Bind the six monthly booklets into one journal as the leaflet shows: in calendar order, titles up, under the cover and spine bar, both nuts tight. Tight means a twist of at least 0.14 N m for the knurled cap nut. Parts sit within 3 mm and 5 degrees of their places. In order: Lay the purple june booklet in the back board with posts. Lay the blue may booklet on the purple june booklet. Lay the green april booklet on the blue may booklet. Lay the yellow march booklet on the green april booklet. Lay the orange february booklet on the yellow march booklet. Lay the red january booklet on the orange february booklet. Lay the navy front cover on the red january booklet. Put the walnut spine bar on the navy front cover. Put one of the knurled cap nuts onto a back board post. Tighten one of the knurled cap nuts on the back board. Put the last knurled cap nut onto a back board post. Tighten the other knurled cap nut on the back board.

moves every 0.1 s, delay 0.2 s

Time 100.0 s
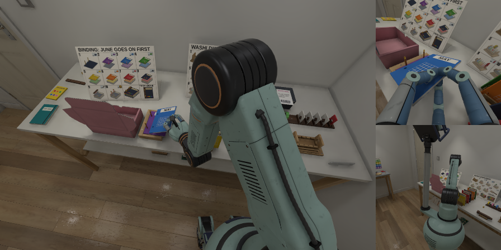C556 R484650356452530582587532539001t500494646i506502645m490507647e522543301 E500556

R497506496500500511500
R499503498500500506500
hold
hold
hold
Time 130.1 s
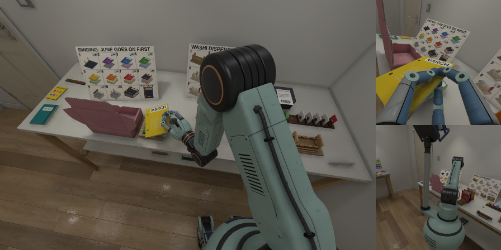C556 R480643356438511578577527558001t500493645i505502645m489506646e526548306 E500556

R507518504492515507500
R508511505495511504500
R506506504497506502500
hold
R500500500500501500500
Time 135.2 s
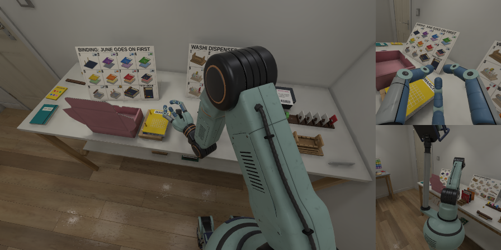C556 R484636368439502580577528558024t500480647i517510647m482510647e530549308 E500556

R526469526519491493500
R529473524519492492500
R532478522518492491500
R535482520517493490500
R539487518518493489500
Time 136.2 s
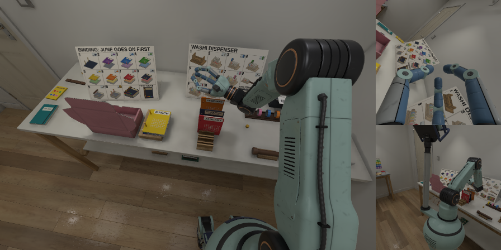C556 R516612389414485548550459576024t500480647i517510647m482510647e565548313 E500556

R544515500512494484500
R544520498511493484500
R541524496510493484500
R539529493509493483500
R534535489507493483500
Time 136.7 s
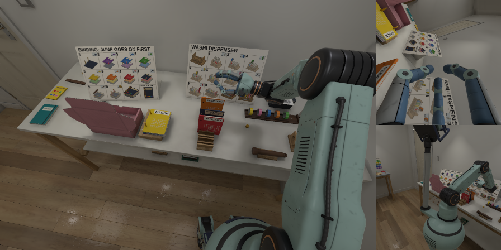C556 R541619391406501535524429566024t500480647i517510647m482510647e580554313 E500556

R528540487506492484500
R519545484505490485500
R510546482503490487500
R503537485501492491500
R499525489501494494500
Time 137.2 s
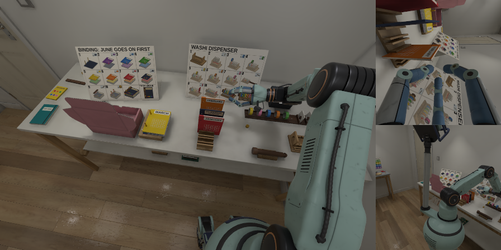C556 R558640384406525522491418556024t500480647i517510647m482510647e590563315 E500556

R498512494
hold
hold
hold
hold
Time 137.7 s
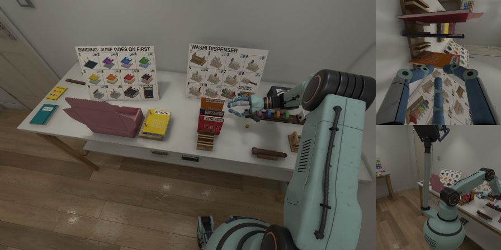C556 R559652378407534514478418553024t500480647i517510647m482510647e591567316 E500556

R490504502500500499500
R481508503
R479509503
R481508503
R486505502
R491503501t500505500i496497500m505498500
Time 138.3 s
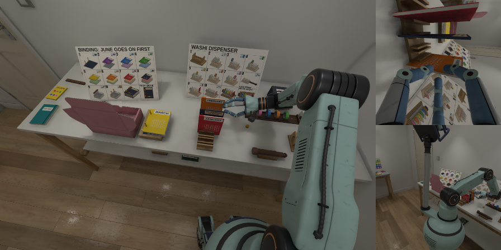C556 R553655379407535514478418553024t500480647i517510647m482510647e588568318 E500556

R495502501
Rt500505500i496497500m505497500
R499500500t500505500i495498500m505497500
R499500500t500505500i495498500m505497500
Rt500505500i495498500m505497500
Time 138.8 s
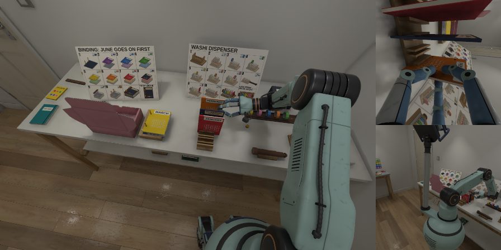C556 R548657380407535514478418553015t500485647i514508647m487508647e585569319 E500556

Rt500501500i495497500m501499500
R500499500i494497499
Rt500499499i493497499m500499498
R500499500t500506497i493497496m509495495
Rt500515493i483491488m521489488
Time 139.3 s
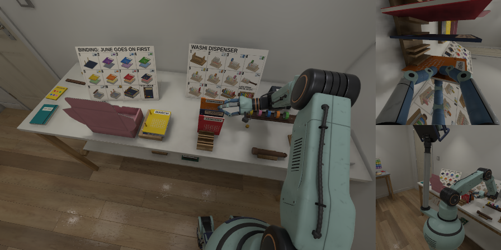C556 R548657380407535514478418553008t500488647i510505648m488507648e585569319 E500556

Rt500522488i475486479m530484479
Rt500522487i473486477m531483476
R500499500t500518488i476488481m528484479
R500495500t500512493i483492488m521487486
R501490500t500508495i487494491m517490490
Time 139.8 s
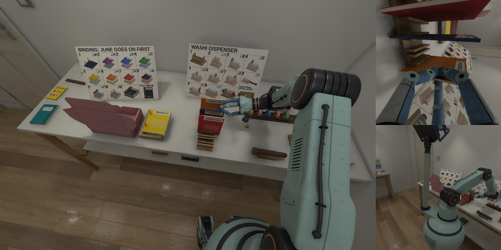C556 R548657380407535514478418553001t500493645i506502646m489506647e585568319 E500556

R501485500t500506497i490496494m514492492
R500481500500499500500t500504498i492497496m512494494
R500479499t500503499i494499497m510495496
R500479500t500503499i495500497m509495496
R500479500t500502499i495500497m508495496
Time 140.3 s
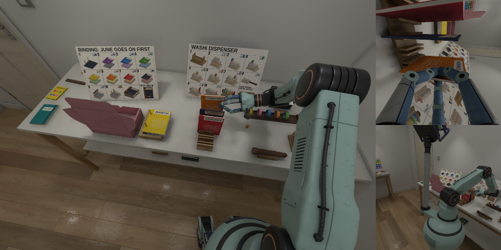C556 R548649380407535514477419553003t500492646i507502646m489506647e584564317 E500556

R500479500500500501500i496500498m507496496
R500476500501500503500t500501499i496501498
R500472500501500505500t500501500i496501499
R500467500501500507500m507496497
R500464500501499508500t500501500i497501499m506496497
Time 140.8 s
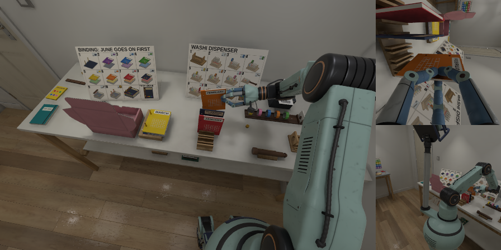C556 R548637380407533514479418553004t500491646i507503646m488506648e583556314 E500556

R500462500501499508500
R500464500501500508500
R501469499501500508500m507497497
R501479499501500507500
R500489500
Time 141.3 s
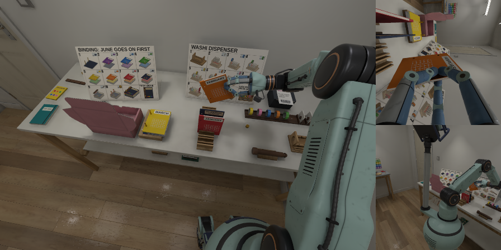C556 R548617380403519515491415551005t500491646i508503646m488506648e583549310 E500556

Rt500501500
hold
hold
R499497501501500508500
R497493501502500515500
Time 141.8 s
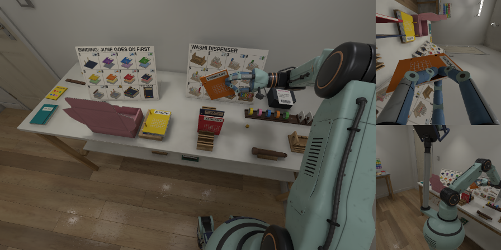C556 R548612380402515515495414551005t500491647i508503646m488506648e583548309 E500556

R496492501503500517500
R496493501503500516500
R497494500503500515500
R497495500502500513500
R498497500501500507500
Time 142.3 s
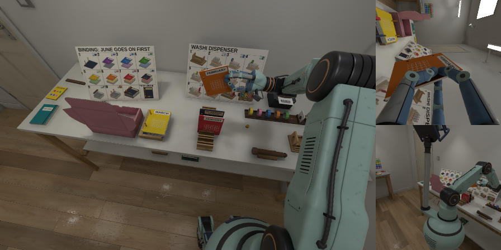C556 R546608380402489515517414547005t500491647i508503646m488506648e584554313 E500556

hold
R500500500500500501500
hold
hold
hold
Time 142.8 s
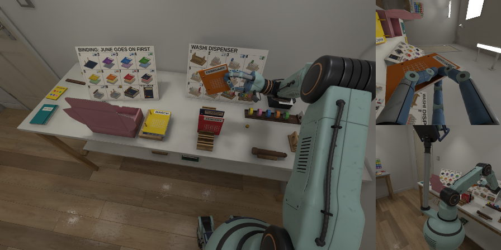C556 R545607381403480514525415546005t500491647i508503646m488506648e583558315 E500556

Rt500502498i494499497m510496495
R498499500t500509495i485494491m519491489
R489497504497503501500t500517490i476489483m528486481
R479497508493505503500t500521487i472486477m532483474
R468497508488506504500
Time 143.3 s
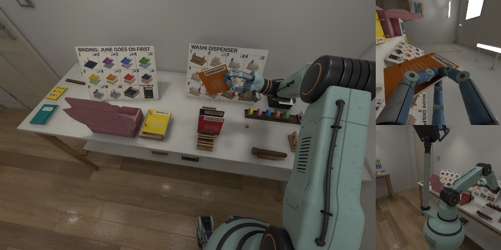C556 R545607381403480514525415546003t500491646i507503646m489506648e583558315 E500556

R460497507483507505500i474487478
R458499503480507505500t500519488
R459502500479506505500m531482475
R463504496480504505500t500520487
R464506493479503505500
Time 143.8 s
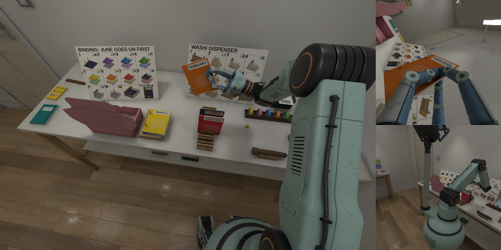C556 R525606385408479533538434565001t500493645i506501645m490506647e572550313 E500556

R466508491478503505500
R467509489478503505500
R470512487478503505500
R472514485478503505500
R474516483478503505500
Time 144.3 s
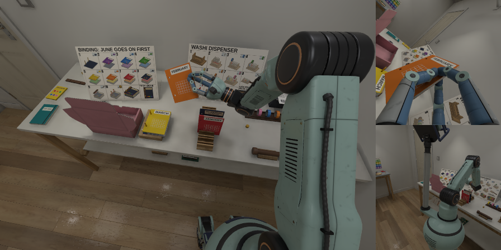C556 R506610381412487546548468582001t500493645i506501645m490506647e561543310 E500556

R477517483479504505500
R479519483479504505500
R480522482478504505500
R482525481478505504500m530482476
R485527482480505504500
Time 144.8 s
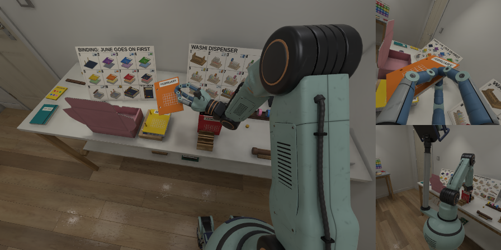C556 R493620371417500555555509583001t500493645i506501645m490507647e551539306 E500556

R488531484480506504500
R490535486480507504500
R494540489482509504500
R497543492484510503500
R499537497488508501500
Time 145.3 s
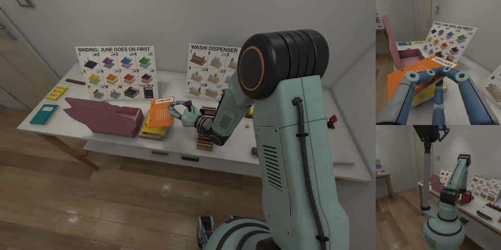C556 R486638363423516562562543566001t500493645i507501645m491507647e542542307 E500556

R501528500493506500500
R502514500497503500500
R501504500
hold
hold
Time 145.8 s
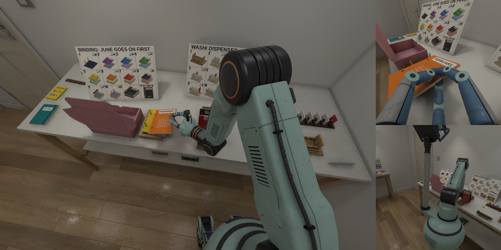C556 R486653362430525567567553551001t500493645i507501645m491507647e536551312 E500556

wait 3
R494502505501502504500
R488504509502503507500
R486506511503503507500
R487505510503502507500
R489505509502502506500
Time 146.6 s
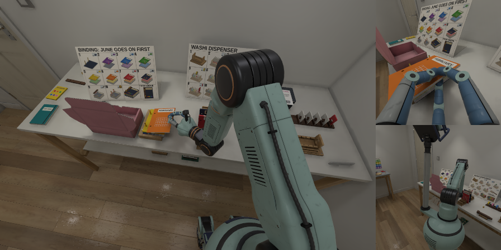C556 R484654364430520569566556550001t500493645i507501645m491507647e533554313 E500556

R490504508501501504500
R491504507501500503500
R493504506501500503500
R495506504
R498507502
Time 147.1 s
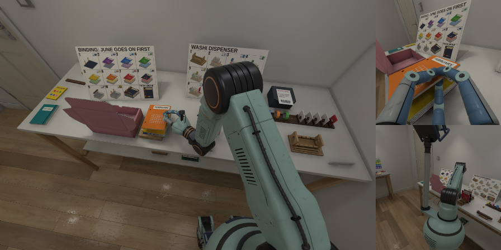C556 R478656369430511571562560551001t500493645i507501645m491507647e528563316 E500556

R501506501499500498500
R502506500499500497500
R500504499
R499503498
R499501499
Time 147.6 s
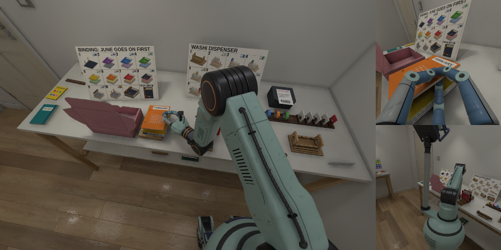C556 R477659370431512571562560550001t500493645i507501645m491507647e527565316 E500556

R499500501500500499500
R499499502499500496500
R499499500499500494500
R499499499499500495500
hold
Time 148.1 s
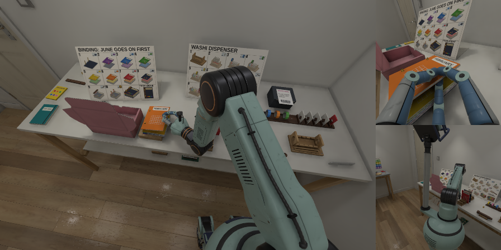C556 R476660370431514571564558550001t500493645i507501645m491507647e527565316 E500556

hold
hold
Rt500515490i479490485m523485483
R501499500t500505497i492496495m508495495
Rt500499500i501501500m499500500
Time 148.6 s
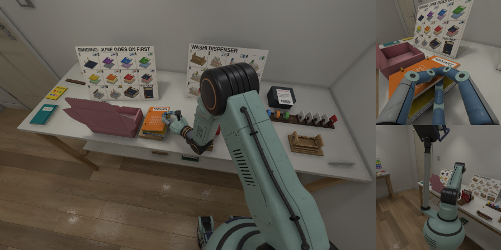C556 R476660370432518571566556550001t500493645i507501645m491507647e527563315 E500556

R501498500t500497500i503502500m497502500
Rt500496500i504503500m496502500
R502499499t500494500i505505500m496501499
R508500495i505506501m497500499
R515500492t500493501i506506501m496501498
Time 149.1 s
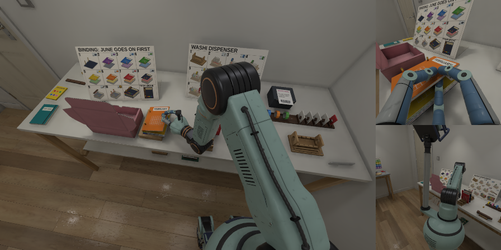C556 R476659370432518571566556550010t500489646i510503645m486510648e527562315 E500556

R519498490m496501499
R519495490
R514493492t500498500m499500500
R508491495501499500500i501501500m501499500
R500483496503496498500
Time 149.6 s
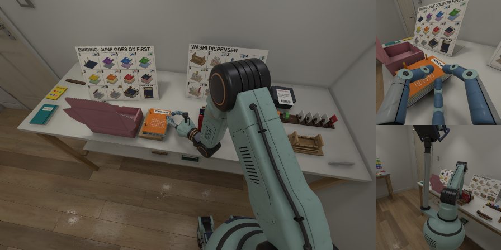C556 R485658365432518571566556549024t500481647i516509646m481511646e532560316 E500556

R495474496506493496500
R497464498510490494500
R502457502514488493500
R510457505517488493500
R518460507519489492500
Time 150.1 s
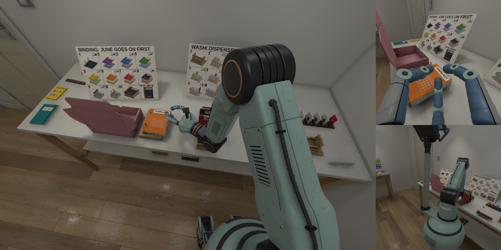C556 R485644364425515564563544564024t500480646i517510646m482510646e537550312 E500556

R523464508519490492500
R527467508520491491500
R531471507520492491500
R534475506520493490500
R537480505519493490500
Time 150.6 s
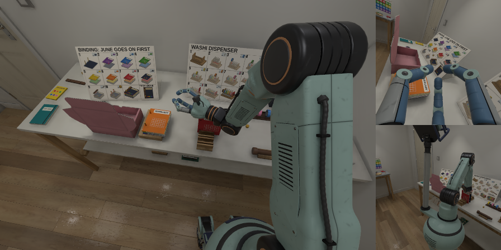C556 R496623367415507553553508584024t500480646i517510646m482510646e551538305 E500556

R539484503519493489500
R541489501519493488500
R541494498518493488500
R543498497518493487500
R542503495517493487500
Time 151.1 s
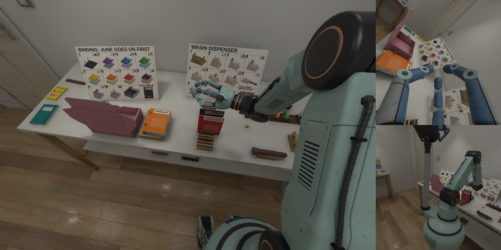C556 R514615368411507545541470586024t500480646i517510646m482510646e564533301 E500556

R543509492516492487500
R543515490515491486500
R540522489514491487500
R537529487513491487500
R533537484512490487500
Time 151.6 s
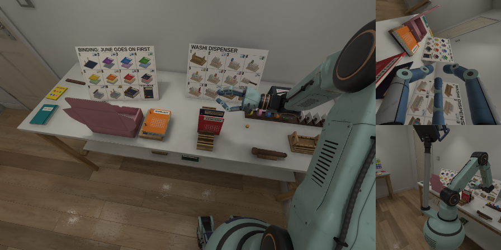C556 R540619364408518534514434574024t500480646i517510646m482510646e577534299 E500556

R527542483510489489500
R517548483508488490500
R510551482507488491500
R503541485505491494500
R499527491503494497500
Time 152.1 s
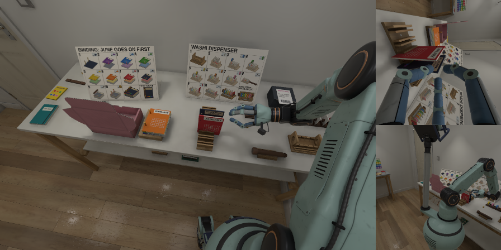C556 R555642354407531519486420558024t500480646i517510646m482510646e589545305 E500556

R498513495501497498500
R499505498
hold
hold
hold
R489503501
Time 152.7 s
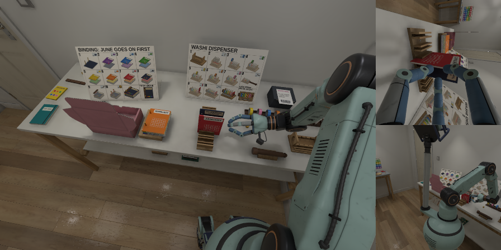C556 R555653350407534514478419554024t500480646i517510646m482510646e592553309 E500556

R479506503
R477508503501500499500
R481507503
R486505502500500500500
R491504501t500505500i496498500m504498500
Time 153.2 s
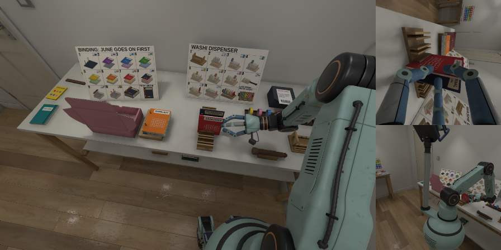C556 R547655351407535514477418553024t500480646i517510646m482510646e588554311 E500556

R495502501
Ri496498500
R499500500t500505500i496498500m504498500
Rt500505500i496498500m504498500
R499500500i496498500
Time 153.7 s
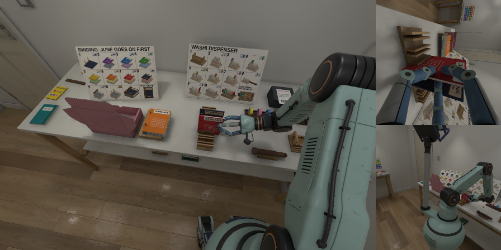C556 R544657352407535514477418553015t500485646i514508646m486508646e586555312 E500556

Rt500505500i496497500m504498500
R500499500t500499500i495497500m499500500
Rt500499500i495497500
Ri494497499m500500499
Rt500506498i494497496m508496497
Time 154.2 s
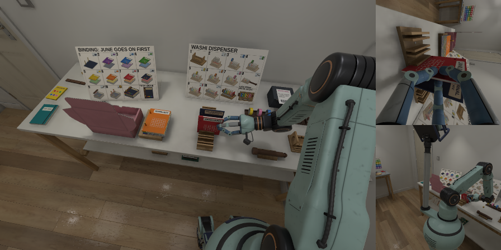C556 R543656352407535514477419553008t500489647i509505647m487507647e585555312 E500556

Rt500515493i484491488m519490489
Rt500522487i476487479m528485480
Rt500521486i474486477m529484478
R500498500t500518488i477488481m526486481
R500494500t500512493i483491488m519489488
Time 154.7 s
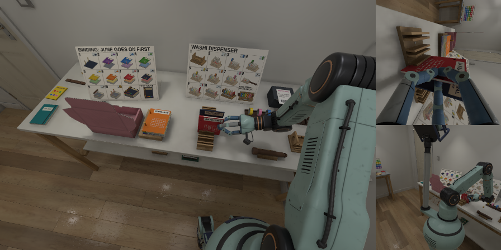C556 R543656352407535514477419553001t500493645i506502645m489506646e585555312 E500556

R500490500t500509495i487494492m515492492
R500485500t500506497i491496494m511494494
R500481500t500505498i493497496m509495496
R500480500t500503498i494498497m508496496
R500479499t500503499i495499498m507497497
